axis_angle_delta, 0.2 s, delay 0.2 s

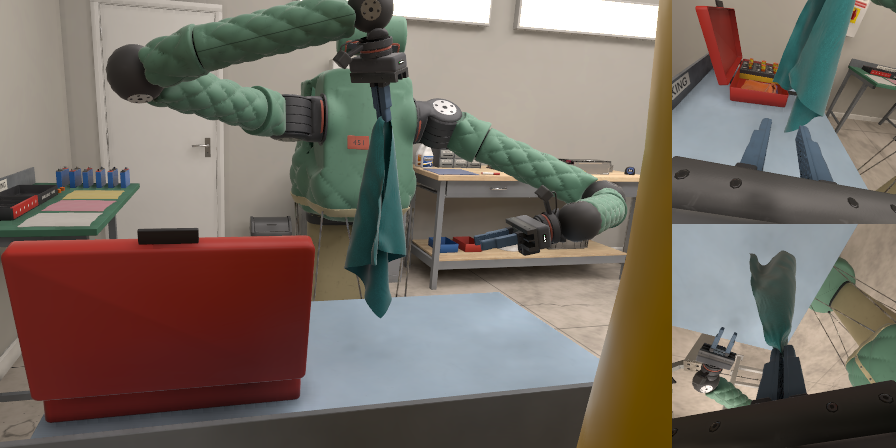R 608 -116 493, -18 25 -95, -81 -59 0, 3. L 695 92 240, -15 -96 -24, -99 16 0, 30. Base. Camera 1623 -450 504, -95 23 -22, 22 97 4

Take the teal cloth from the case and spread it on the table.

right position: 0.6 -0.4 0.0; rotation: -0.01 0.01 -1.00 17.5; gripper: 0.0
left position: 0.0 0.0 0.0
base: 0.0 0.0 0.0
